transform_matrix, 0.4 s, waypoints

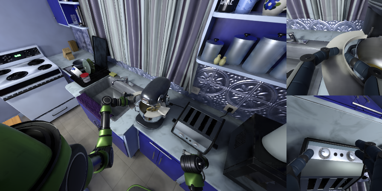R 428 -211 1036, 52 1 -85, -3 100 -1, 85, tips 0 -52 145, 12 51 147, -12 51 147. L 695 326 1163, 92 -19 -34, -23 -97 -10, 25, tips 0 28 145, 12 1 143, -12 -30 147. Base. Head 19 44. Camera 111 27 1801, 68 23 -69, 32 -95 0
right matrix: -0.852 -0.034 0.522 0.428 -0.034 0.999 0.011 -0.211 -0.522 -0.009 -0.853 1.036; gripper: 0.085; thumb: 0.000 -0.052 0.145; index: 0.012 0.051 0.147; middle: -0.012 0.051 0.147
left matrix: 0.304 -0.234 0.923 0.695 -0.174 -0.967 -0.187 0.326 0.936 -0.104 -0.335 1.163; gripper: 0.025; thumb: 0.000 0.028 0.145; index: 0.012 0.001 0.143; middle: -0.012 -0.030 0.147
base: 0.000 0.000 0.000
head: 0.324 0.766

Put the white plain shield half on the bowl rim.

right matrix: -0.852 -0.038 0.522 0.428 -0.036 0.999 0.014 -0.212 -0.522 -0.007 -0.853 1.036; gripper: 0.086; thumb: 0.000 -0.053 0.145
left matrix: 0.303 -0.230 0.925 0.706 -0.172 -0.968 -0.184 0.277 0.937 -0.103 -0.333 1.148; gripper: 0.010; thumb: 0.000 0.020 0.142; index: 0.012 0.000 0.143; middle: -0.012 -0.017 0.144
